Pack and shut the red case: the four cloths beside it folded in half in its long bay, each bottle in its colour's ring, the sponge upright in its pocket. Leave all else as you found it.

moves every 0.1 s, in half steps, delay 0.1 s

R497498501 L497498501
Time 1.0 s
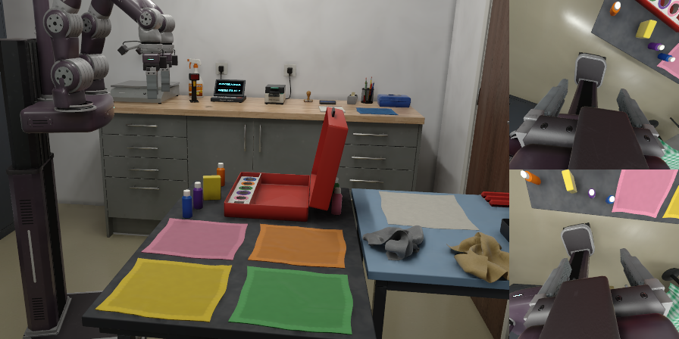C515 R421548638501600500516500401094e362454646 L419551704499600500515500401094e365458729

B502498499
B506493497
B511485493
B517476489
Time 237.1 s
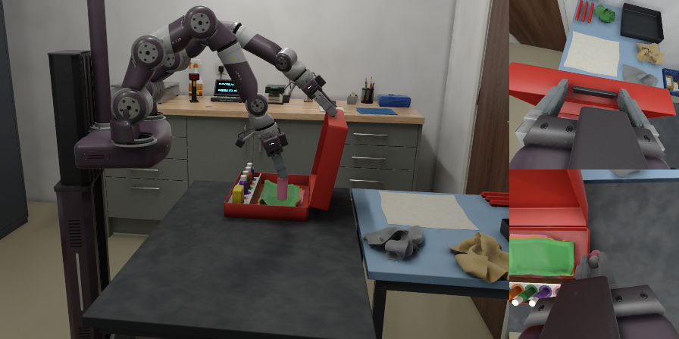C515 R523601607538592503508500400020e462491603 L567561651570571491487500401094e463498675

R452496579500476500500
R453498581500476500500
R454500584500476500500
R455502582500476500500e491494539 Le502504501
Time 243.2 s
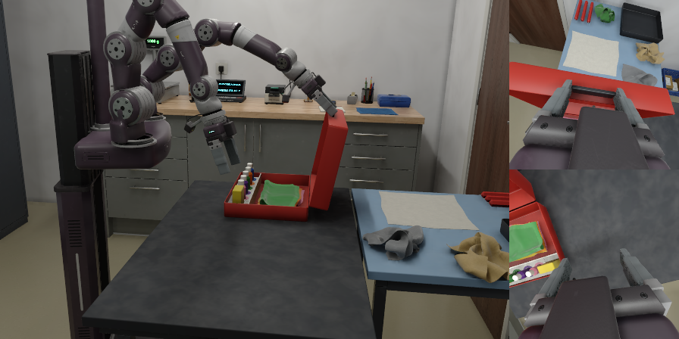C515 R485589580533594492475500403093e432475594 L567561650570571490487500401080e463498675

hold
L490496505
L481496506501500503500
L463492509502500507500
L446492511503500510500
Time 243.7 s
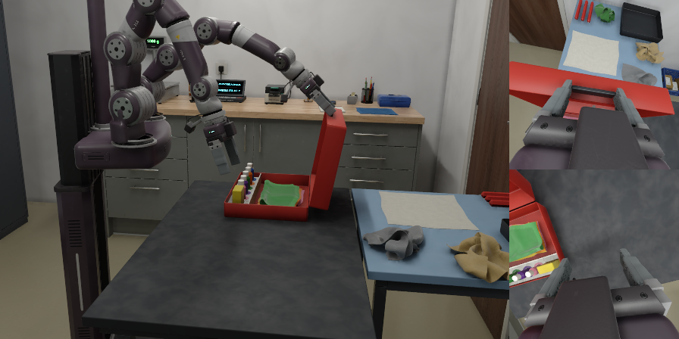C515 R485589580533594492475500403093e432475594 L565561651570571491487500401080e462497676

L430494514502500511500
L419496514503500516500
L412502516502500518500
L410510516502500518500
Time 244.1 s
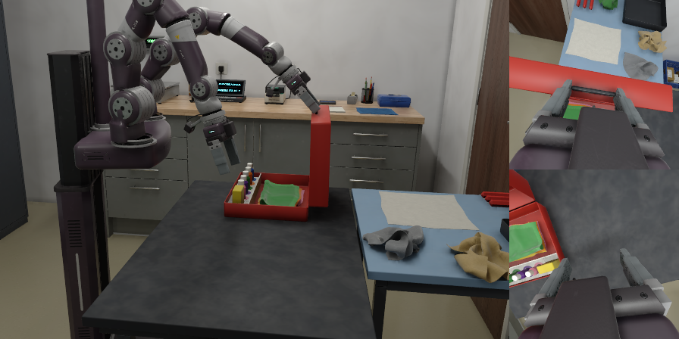C515 R485589580533594492475500403093e432475594 L549559653563577492487500401080e451487678

L408516517502500518500
L408524517504500520500
L410532516504500520500
L412538516504500520500
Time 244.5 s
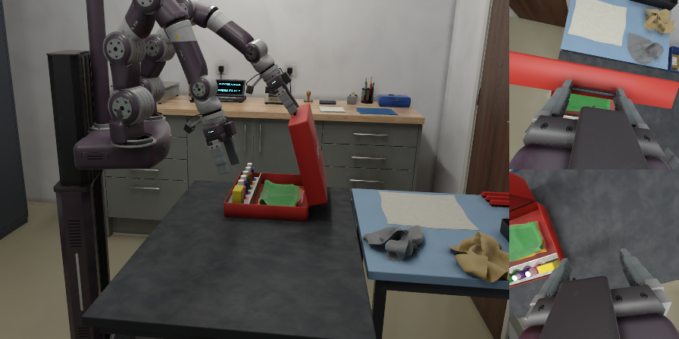C515 R485589580533594492475500403093e432476594 L533562655555583492487500401080e444482680

L414544515502500520500
R501498503 L417548514504500520500
L421552513502498520500e485490499
Re496502501 L423556514502500518500e492492499
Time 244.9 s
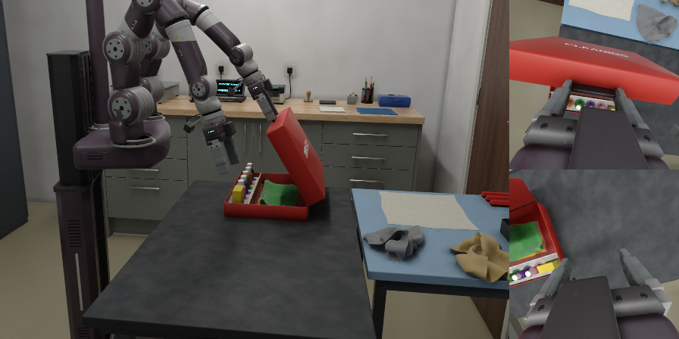C515 R485589580533594492475500403093e432475594 L513570658544589494487500401080e435478681

L428560513502500518500
L430564512502500518500
L435566511502500518500
L439570511502500518500
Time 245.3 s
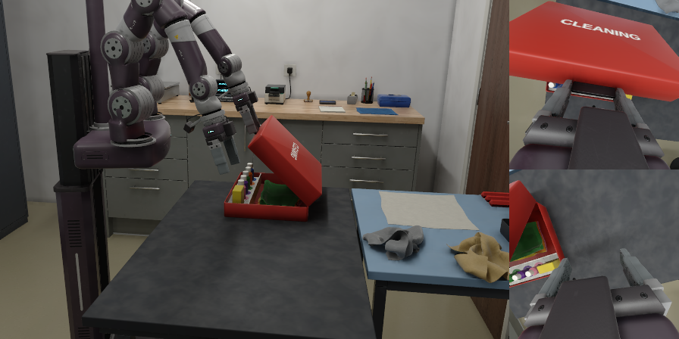C515 R485589580533594491475500403093e431476594 L498582660534594496487500401080e434478681

L444572510502500518500
L448576510502500518500
L454576510502500518500
L459578507502500518500
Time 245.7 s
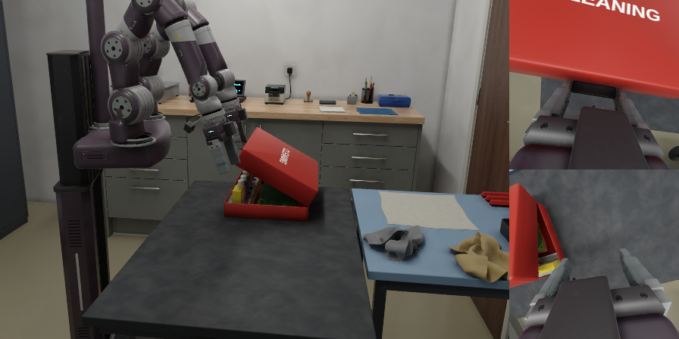C515 R485589580533594491475500403093e431476594 L487598661523597497487500401080e440482678

L466578507501500515500
L470574507501500515500
L477570505501500515500
L482568504502500513500
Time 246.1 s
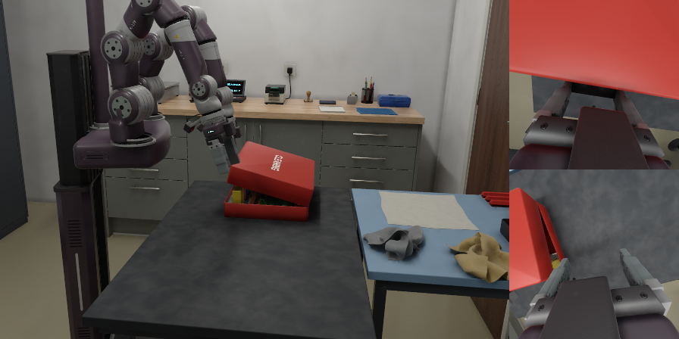C515 R485589580533594491475500403093e431476594 L481613662513599499487500401080e450491674

L486560504501500511500
L490552503501500509500
L493542502501500509500
L495534502
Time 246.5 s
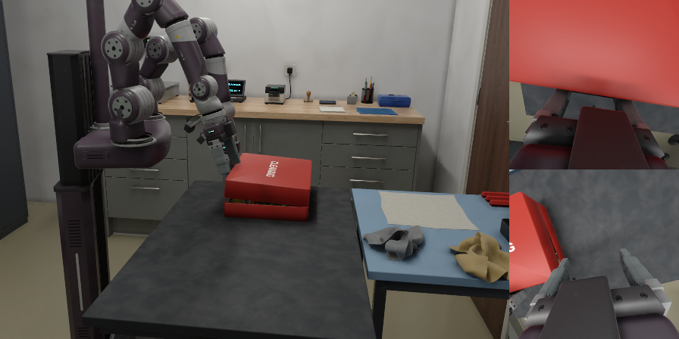C515 R485589580533594491475500403093e431476594 L479623663508600499487500401080e456498671

L495522502501500504500
L497516503
L497510503
hold
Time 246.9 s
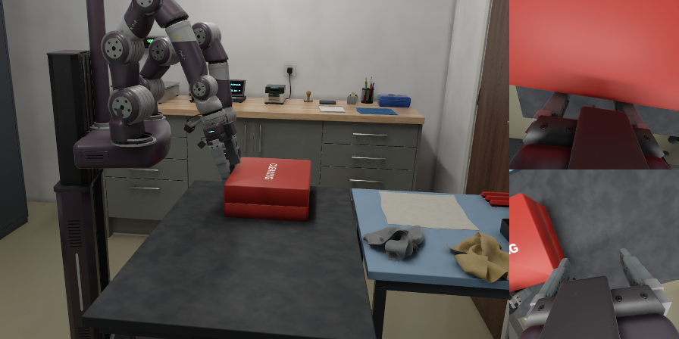C515 R485589580533594491475500403093e432476594 L479626663506600499487500401080e459502670

hold
L497510501499500502490
L497512501
L497516501
